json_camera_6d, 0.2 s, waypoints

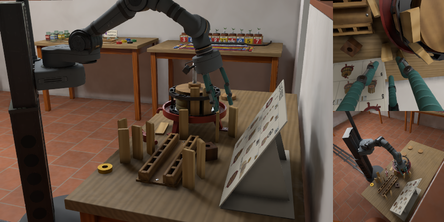R 203 -26 1315, 32 91 26, -32 -15 93, 57. Base. Camera 556, -2 -95 -32
{"arm": {"position": [0.203, -0.026, 1.315], "rotation": [-0.890, 0.386, -0.241, -0.320, -0.154, 0.935], "gripper": 0.057}, "base": [0.000, 0.000, 0.000]}

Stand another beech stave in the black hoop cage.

{"arm": {"position": [0.209, -0.008, 1.322], "rotation": [-0.890, 0.388, -0.241, -0.322, -0.160, 0.933], "gripper": 0.057}, "base": [0.000, 0.000, 0.000]}
